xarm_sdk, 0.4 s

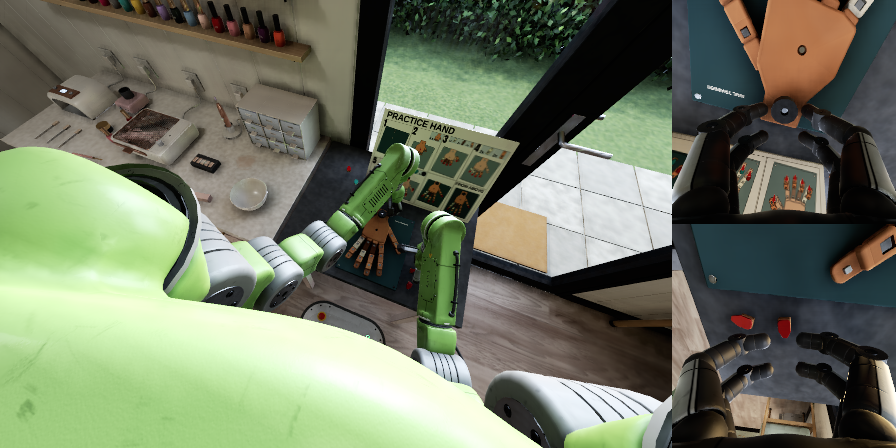R 372 -162 32, -7 -15 -99, 99 11 -8, 25, tips 18 -21 130, 18 20 130, -18 20 131, -18 -20 130. L 538 22 50, 0 0 -100, -26 97 0, 36, tips 18 27 147, 18 -26 147, -18 -27 147, -18 26 146. Base. Camera 91 23 760, 41 17 -90, 38 -93 0
right.set_servo_cartesian([372.3, -162.2, 32.4, -175.1, 8.1, 97.0])
right.set_gripper_position(168)
right.move_thumb(18.5, -20.8, 130.5)
right.move_index(18.4, 20.1, 130.3)
right.move_middle(-18.4, 20.3, 130.7)
right.move_ring(-18.4, -20.2, 130.1)
left.set_servo_cartesian([538.1, 22.0, 49.6, 179.9, 0.0, -164.8])
left.set_gripper_position(246)
left.move_thumb(18.1, 26.6, 147.0)
left.move_index(18.4, -25.9, 146.8)
left.move_middle(-18.4, -26.6, 146.6)
left.move_ring(-18.4, 25.9, 146.2)
base.move(0.0, 0.0, 0.0)

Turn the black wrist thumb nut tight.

right.set_servo_cartesian([372.4, -162.0, 32.4, -175.1, 8.1, 97.0])
right.set_gripper_position(165)
right.move_index(18.4, 20.2, 130.2)
right.move_middle(-18.4, 20.5, 130.1)
right.move_ring(-18.4, -20.4, 130.2)
left.set_servo_cartesian([526.6, 34.6, 48.7, 179.9, 0.0, -109.0])
left.set_gripper_position(192)
left.move_thumb(18.1, 20.6, 147.0)
left.move_index(18.4, -19.9, 146.8)
left.move_middle(-18.4, -20.6, 146.6)
left.move_ring(-18.4, 20.9, 147.2)
base.move(-0.2, 0.0, 0.0)
